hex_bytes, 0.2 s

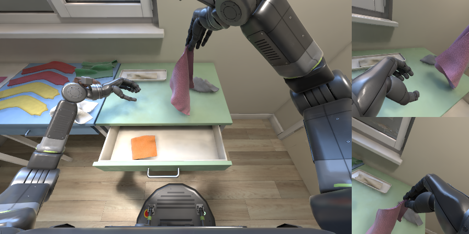R 50 204 448, -26 93 25, -1 -26 97, 0, tips 13 38 126, 24 48 125, 3 50 127, -12 47 122, -28 49 109. L -186 408 418, 78 63 -2, -17 18 -97, 41, tips 15 -19 125, 21 -75 126, 4 -75 125, -13 -75 122, -28 -77 110. Base. Head 0 48. Camera 1290, 0 82 58, 100 0 0

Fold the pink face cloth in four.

7FB80E7FD838835729FFF8008008008008008008008008008008008008008008008457F081A7C28767EE942800800800800800800800800800800800800800800800800800800800800
